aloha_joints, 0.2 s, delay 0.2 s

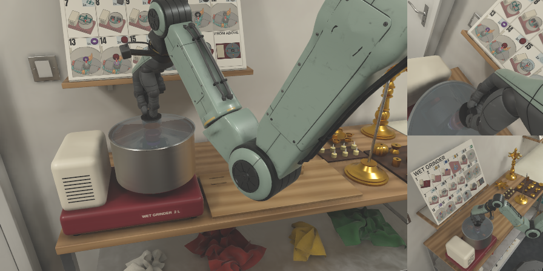R joints 19 21 119 -7 -103 6, 603 -189 291, 0 -1 -100, 87 -49 1, 9, tips 20 40 148, 30 69 149, 8 68 149, -13 52 67. Torso joints 788. Base. Camera 115 381 562, 45 -78 -43, -87 -49 -3
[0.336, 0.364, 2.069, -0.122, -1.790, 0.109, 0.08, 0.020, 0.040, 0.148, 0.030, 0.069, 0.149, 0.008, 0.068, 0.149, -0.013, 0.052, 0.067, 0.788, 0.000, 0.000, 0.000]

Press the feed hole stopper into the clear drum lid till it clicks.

[0.335, 0.364, 2.067, -0.124, -1.788, 0.110, 0.10, 0.020, 0.039, 0.147, 0.030, 0.070, 0.149, 0.008, 0.069, 0.149, -0.013, 0.052, 0.067, 0.788, 0.000, 0.000, 0.000]
